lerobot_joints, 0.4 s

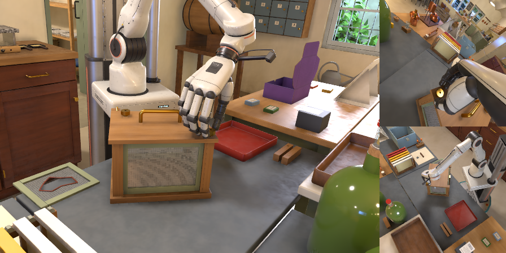R joints -18 18 106 -62 72 87, 610 49 948, -3 1 -100, 41 -91 -2, 41, tips 21 35 177, 29 98 178, 6 98 178, -18 99 173, -39 102 155. Torso joints 496. Base. Camera 1278 -424 1282, -79 48 -38, 49 87 8
{"j1.pos": -18.3, "j2.pos": 18.0, "j3.pos": 106.0, "j4.pos": -61.9, "j5.pos": 71.7, "j6.pos": 86.7, "grip.pos": 30, "thumb_x.pos": 21.3, "thumb_y.pos": 35.0, "thumb_z.pos": 176.6, "index_x.pos": 29.5, "index_y.pos": 97.9, "index_z.pos": 177.6, "middle_x.pos": 5.5, "middle_y.pos": 97.6, "middle_z.pos": 177.5, "ring_x.pos": -17.7, "ring_y.pos": 99.4, "ring_z.pos": 173.0, "little_x.pos": -39.3, "little_y.pos": 101.5, "little_z.pos": 154.8, "t1.pos": 495.5, "forward.pos": 0.0, "left.pos": 0.0, "turn_left.pos": 0.0}

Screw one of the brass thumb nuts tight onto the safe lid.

{"j1.pos": -11.2, "j2.pos": 6.8, "j3.pos": 120.7, "j4.pos": -53.8, "j5.pos": 34.3, "j6.pos": 62.4, "grip.pos": 30, "thumb_x.pos": 21.1, "thumb_y.pos": 35.1, "thumb_z.pos": 176.6, "index_x.pos": 29.5, "index_y.pos": 97.9, "index_z.pos": 177.6, "middle_x.pos": 5.5, "middle_y.pos": 97.8, "middle_z.pos": 177.6, "ring_x.pos": -17.7, "ring_y.pos": 99.5, "ring_z.pos": 173.0, "little_x.pos": -39.3, "little_y.pos": 101.0, "little_z.pos": 154.8, "t1.pos": 495.5, "forward.pos": -0.1, "left.pos": -0.1, "turn_left.pos": 0.0}
